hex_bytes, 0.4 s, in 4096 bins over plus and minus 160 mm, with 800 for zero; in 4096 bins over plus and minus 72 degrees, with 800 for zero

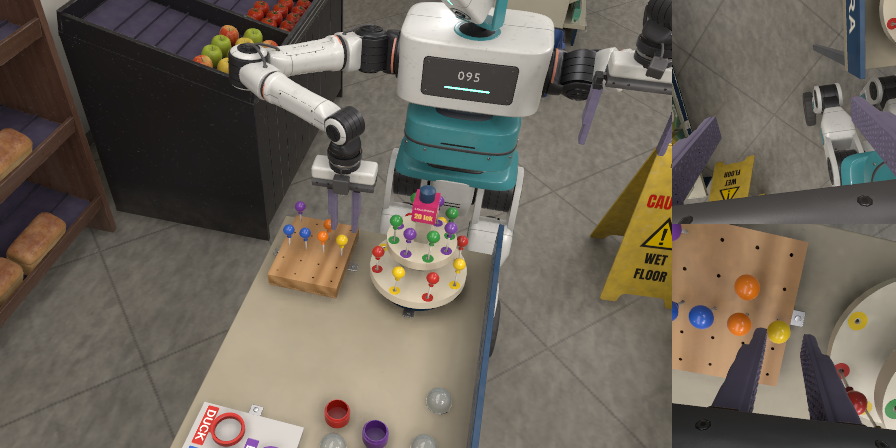R 17 930 993, 1 100 0, 98 -1 -22, 34. L 530 673 942, 0 100 0, -97 0 25, 128. Base. Camera 1027, 0 68 73, 100 0 0

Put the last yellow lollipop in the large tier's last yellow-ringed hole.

7F47D38BD809802812BC4800800800800800800000800800800
